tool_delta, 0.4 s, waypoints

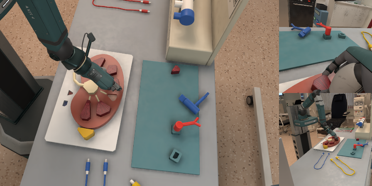R -49 760 414, 37 88 30, 63 0 -78, 19, tips 16 24 124, 15 72 125, 7 45 63. Camera 1664, 5 90 44, 100 -5 0

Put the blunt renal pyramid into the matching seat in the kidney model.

R499500503500500500498t500501500i500499500m500500501
